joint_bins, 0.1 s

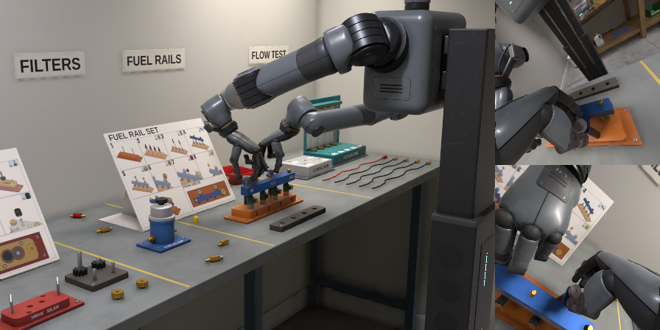R joints 32 37 -65 108 8 -76 77, 528 -49 121, 0 -1 -100, 100 -2 0, 29, tips 17 24 123, 26 70 125, 6 69 125, -13 40 65. L joints 60 29 -64 67 102 -94 -110, 528 79 122, 1 0 -100, 91 42 1, 29, tips 16 -24 124, 26 -69 125, 6 -70 125, -13 -40 66. Torso joints 828. Base. Camera -552 1517 544, 59 -78 -21, -80 -60 0

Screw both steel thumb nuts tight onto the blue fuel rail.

135 141 124 130 153 159 88 76 128 128 128 128 128 128 128 128 128 128 128 128 117 141 135 147 125 152 165 77 128 128 128 128 128 128 128 128 128 128 128 129 128 128 128 128
